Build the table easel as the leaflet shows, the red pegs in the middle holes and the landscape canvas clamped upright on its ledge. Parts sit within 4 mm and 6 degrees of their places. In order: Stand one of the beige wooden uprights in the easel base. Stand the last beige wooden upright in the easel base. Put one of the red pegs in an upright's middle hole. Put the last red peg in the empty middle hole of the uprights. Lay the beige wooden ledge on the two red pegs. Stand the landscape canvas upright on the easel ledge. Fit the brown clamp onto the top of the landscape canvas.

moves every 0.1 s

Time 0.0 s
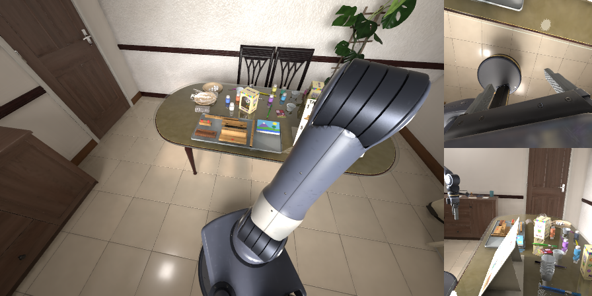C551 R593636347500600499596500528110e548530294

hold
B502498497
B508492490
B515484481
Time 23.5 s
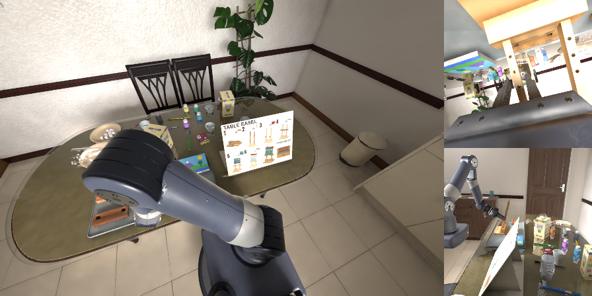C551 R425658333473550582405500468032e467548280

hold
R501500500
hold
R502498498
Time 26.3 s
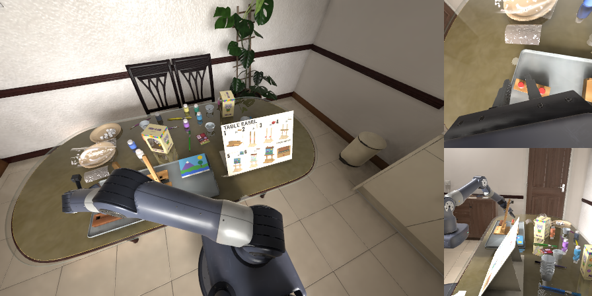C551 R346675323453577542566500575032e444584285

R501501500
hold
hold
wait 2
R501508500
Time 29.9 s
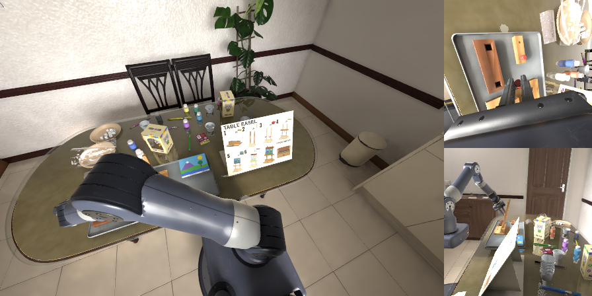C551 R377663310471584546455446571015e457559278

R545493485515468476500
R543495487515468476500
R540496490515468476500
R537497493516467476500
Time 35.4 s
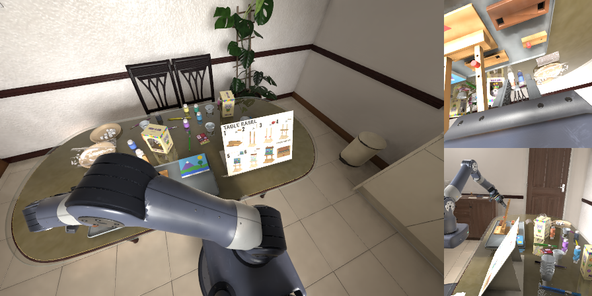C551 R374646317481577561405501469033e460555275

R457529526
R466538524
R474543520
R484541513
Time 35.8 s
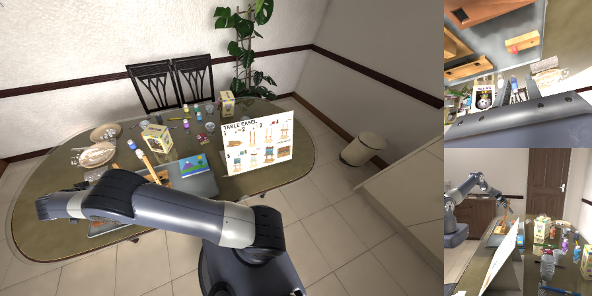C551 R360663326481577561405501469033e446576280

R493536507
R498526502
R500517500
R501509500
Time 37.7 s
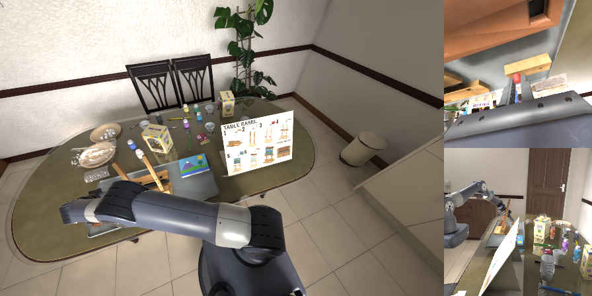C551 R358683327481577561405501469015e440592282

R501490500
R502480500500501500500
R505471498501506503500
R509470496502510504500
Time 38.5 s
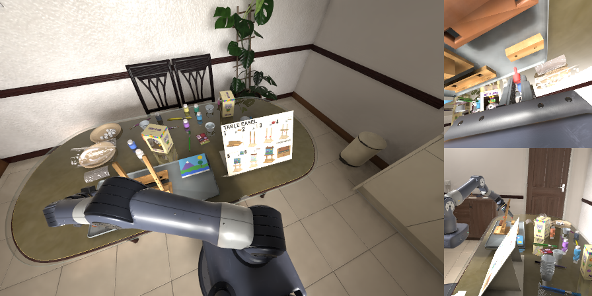C551 R361669326484574565402496481014e443583279

hold
hold
R508490496501505503500
R516480491503510506500
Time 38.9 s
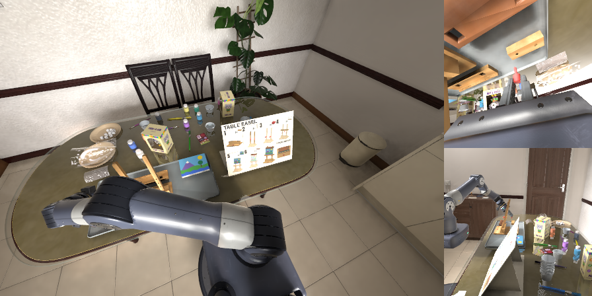C551 R364666325485572567401493486014e444581279

R526474485504515509500
R536473481505520511500
R546476478507525514500
R554482476509529517500
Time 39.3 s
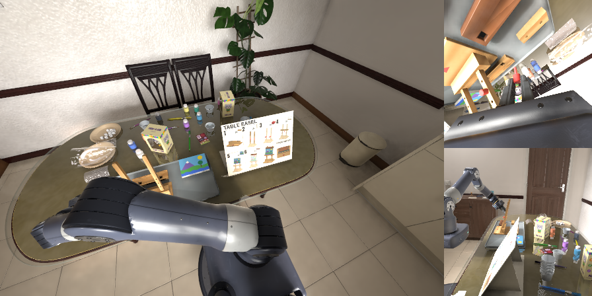C551 R380656316495564577405474516014e450569271

R559490478512531520500
R562496482514531522500
R562502488515530523500
R562506494517530524500
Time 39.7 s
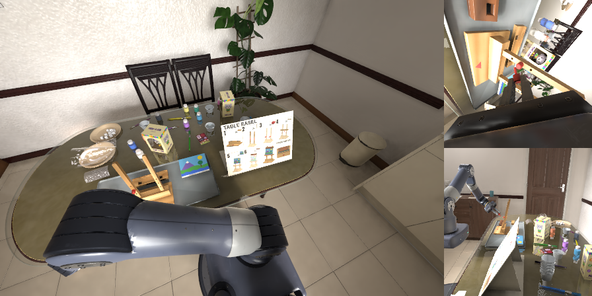C551 R407655309513547587434438543014e454563263

R558507502520528525500
R554508508522525524500
R545507513522521522500
R534505516521517520500
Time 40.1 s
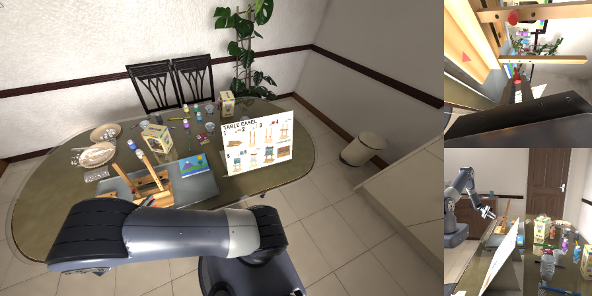C551 R428658312531525592476409533014e451568262

R521505518518513517500
R509504519514508512500
R501502518508504506500
R498502515503501502500
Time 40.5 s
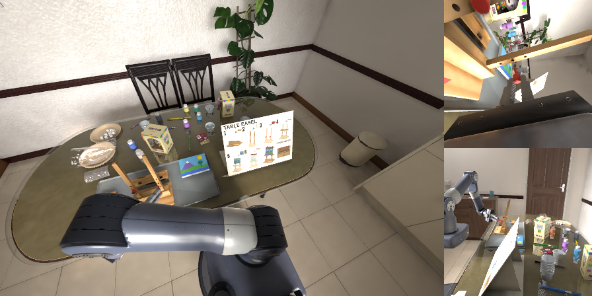C551 R431659320538514592493402518014e446575267

R498501509
R500501504
R500500501
hold
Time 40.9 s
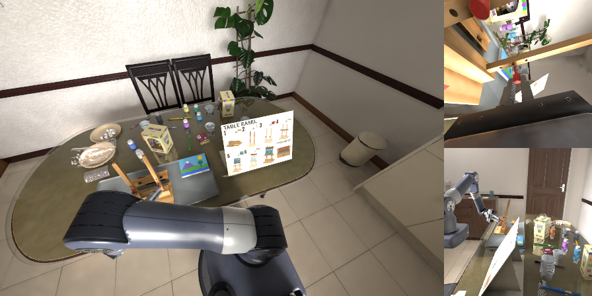C551 R430660322537514592493402517014e446576268

hold
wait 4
R500500502
R499501503501500501500
R499502504
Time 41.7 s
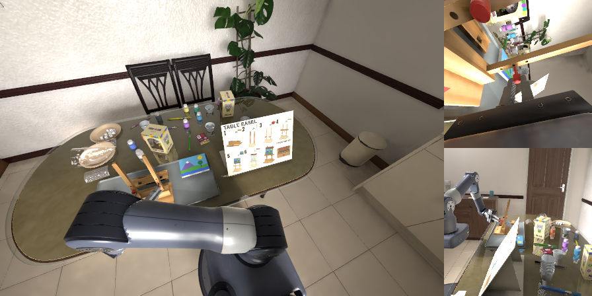C551 R430660322537513592494402517014e446577269

R499501505
R499500505
R500500505
R499500505
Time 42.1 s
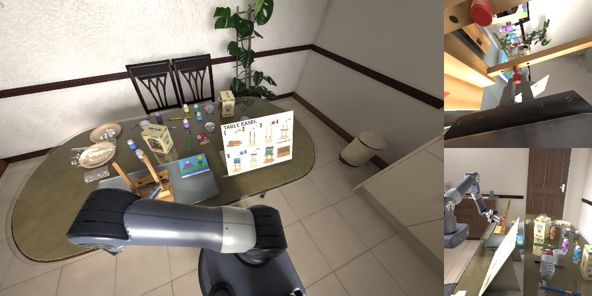C551 R429660324537513592494402517014e445577270

R499501505
R500500504
hold
hold
R500500504
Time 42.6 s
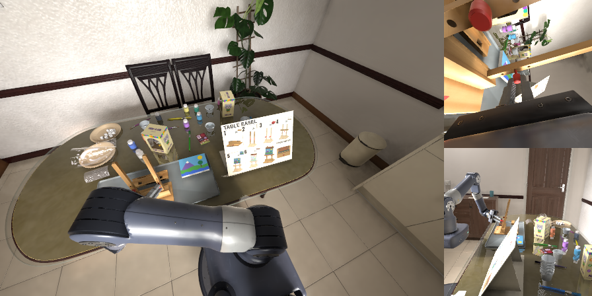C551 R429661326537513592494402517014e445578271

R499501507
R498501508
R499501506
R500500503
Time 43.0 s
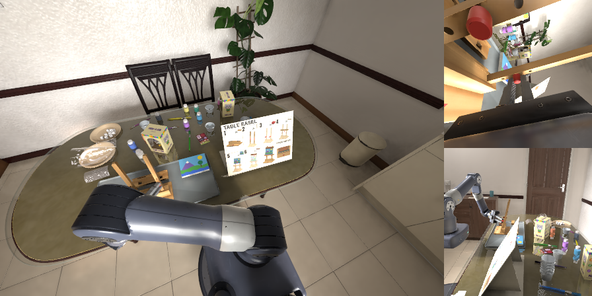C551 R428661328537513592494402517014e445579273

R500500501
hold
hold
R501500501500499500518
hold
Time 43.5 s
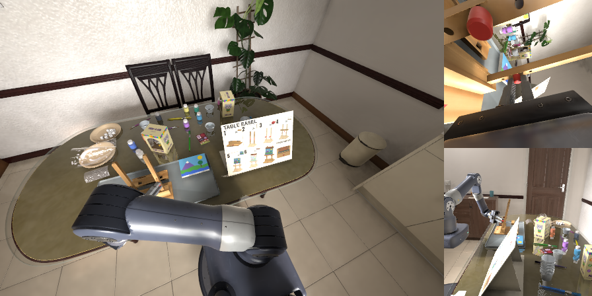C551 R428662329537513592494402516020e445579273

hold
hold
hold
hold
R497498491
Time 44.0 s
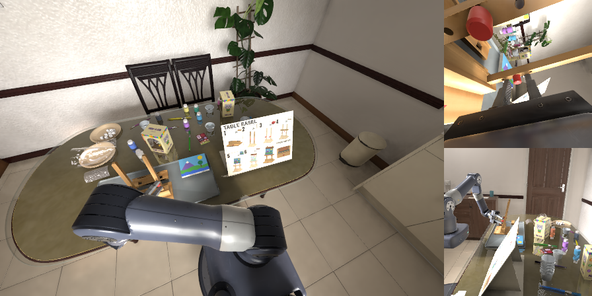C551 R428662329537513592494402517032e445579273

R494497481500500502500
R496496476501500509500
R501494475503499517500
R510495476503501525500
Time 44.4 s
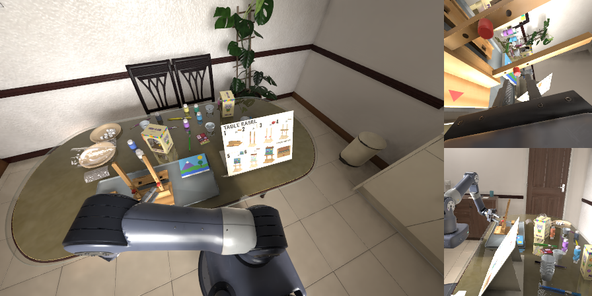C551 R426660319534516593507401514032e446576266

R519496479500505529500
R529498485493513522500
R535501491486520512500
R530502494483520502500
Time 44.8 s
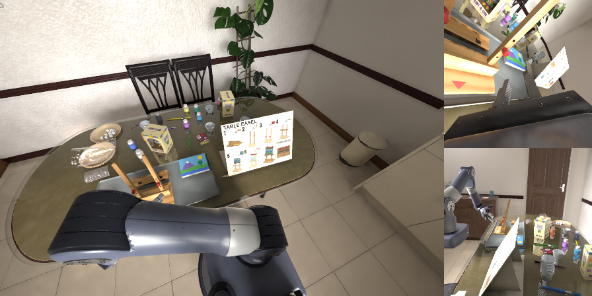C551 R437659312542535584541410517032e452565265

R524501495482516496500
R516500496485512495500
R510500497489508496500
R505500498494504498500
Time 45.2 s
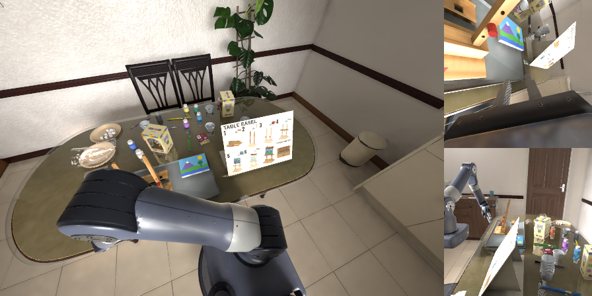C551 R444660310559549565540413529032e456560271

hold
hold
hold
R501497500
R501491500e499493500
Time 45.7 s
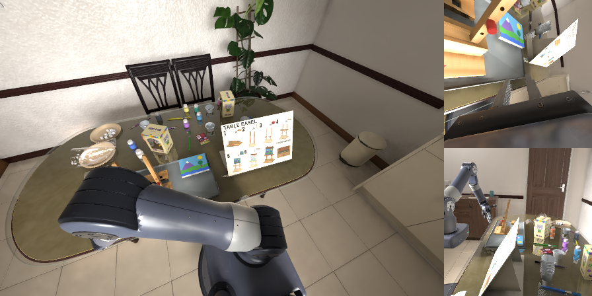C551 R445660310560549563540413530032e456560271

R501484500e499485500
R501478500e500480500
R501475500e502478500
R501476500e501479500
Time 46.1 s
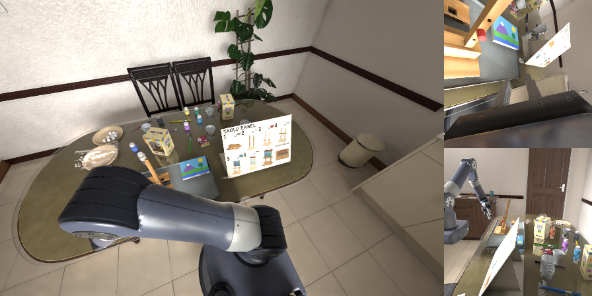C551 R445658309560549563540413530032e457559271

R501479501e500480500
R501480501e499481500
R501480500e499481500
R501484500e497484500
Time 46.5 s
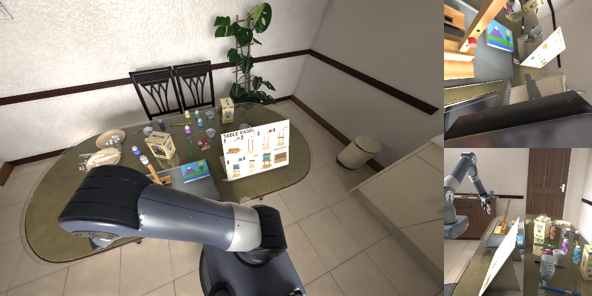C551 R445658310560549563540413530032e457559271

R501492500e495491500
hold
hold
hold
